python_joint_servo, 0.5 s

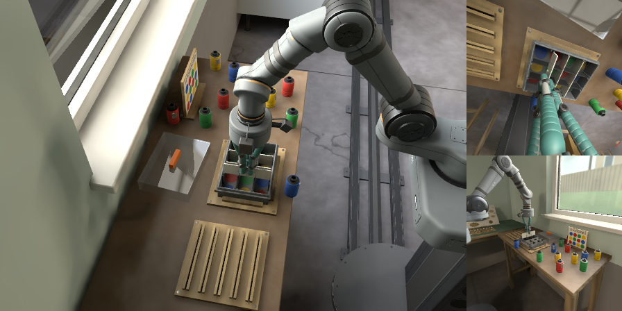R joints 8 -14 32 113 -11 40 -64, 559 12 99, 1 0 -100, 87 -50 1, 7. Torso joints 740. Base. Camera 473 742 1046, 11 -63 -77, -98 -19 1
arm.servo_j([0.145, -0.249, 0.551, 1.976, -0.188, 0.704, -1.124])
arm.gripper.move(0.007)
torso.move(0.740)
base.move(0.000, 0.000, 0.000)

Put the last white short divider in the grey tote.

arm.servo_j([0.145, -0.249, 0.635, 1.990, -0.157, 0.588, -1.091])
arm.gripper.move(0.000)
